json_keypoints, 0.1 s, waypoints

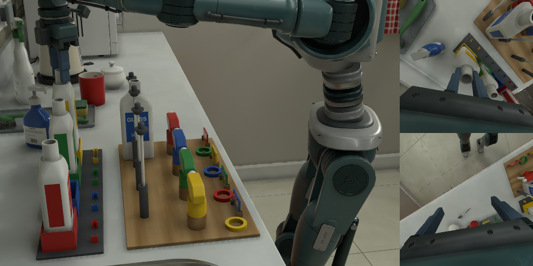R 371 -190 317, 0 0 -100, 0 100 0, 110. L 641 225 223, 0 0 -100, -76 65 0, 26. Base. Camera 166 1354 569, 13 -91 -38, -99 -14 0
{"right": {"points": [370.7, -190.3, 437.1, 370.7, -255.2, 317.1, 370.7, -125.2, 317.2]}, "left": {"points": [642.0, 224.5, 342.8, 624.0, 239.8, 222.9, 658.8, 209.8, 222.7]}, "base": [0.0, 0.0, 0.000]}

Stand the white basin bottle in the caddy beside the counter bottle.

{"right": {"points": [370.6, -190.2, 437.2, 370.6, -255.1, 317.1, 370.6, -125.1, 317.2]}, "left": {"points": [641.6, 225.3, 314.7, 633.2, 231.9, 194.7, 649.9, 217.7, 194.7]}, "base": [-0.3, 0.3, 0.001]}
